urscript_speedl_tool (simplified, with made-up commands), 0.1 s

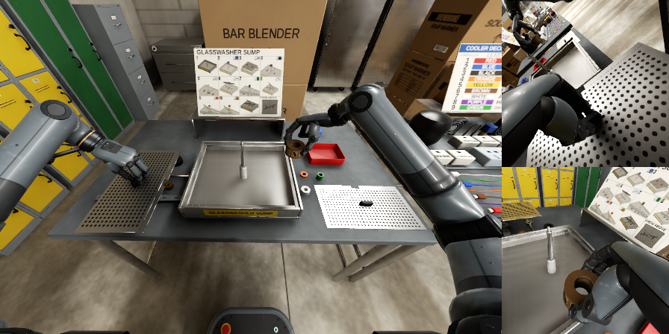R 150 345 445, -36 90 -25, -59 0 81, 50, tips 17 12 123, 26 78 124, 6 78 125, -13 42 57. L -375 412 358, 2 100 0, -100 2 3, 8, tips 17 -35 124, 25 -59 125, 6 -59 124, -14 -43 56. Base. Head 0 45. Camera 554, 0 71 71, 100 0 0

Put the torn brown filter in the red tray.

right: speedl(in_tool([-0.187, -0.142, 0.038, 0.12, 0.05, -0.24]), a=5)
right: rq_move(163)
right: set_thumb([0.000, 0.000, 0.000])
right: set_index([0.000, 0.000, 0.000])
right: set_middle([0.000, 0.000, 0.000])
right: set_ring([0.000, 0.000, 0.000])
left: speedl(in_tool([0.000, 0.000, 0.000, 0.00, 0.00, 0.00]), a=5)
left: rq_move(255)
left: set_thumb([0.000, 0.000, 0.000])
left: set_index([0.000, 0.000, 0.000])
left: set_middle([0.000, 0.000, 0.000])
left: set_ring([0.000, 0.000, 0.000])
set_base([0.000, 0.000, 0.00])
set_head([0.00, 0.00])
